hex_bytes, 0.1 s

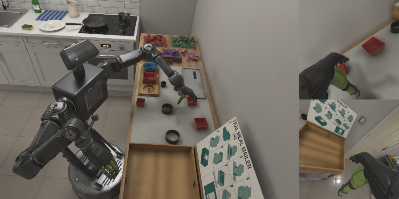R -149 832 466, 0 100 0, 90 0 -43, 96, tips 15 -12 123, 21 106 124, 4 106 125, -13 107 122, -28 104 102. L 302 1034 1066, 0 100 0, -100 0 -9, 96, tips 15 11 123, 21 -103 125, 3 -106 125, -13 -106 122, -28 -104 103. Base. Camera 1140, 3 69 72, 100 -5 0

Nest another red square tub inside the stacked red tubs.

8008008008008008000008008008008008008008008008008008008008008008009027668318008037E3013800800800800800800800800800800800800800800800800800800
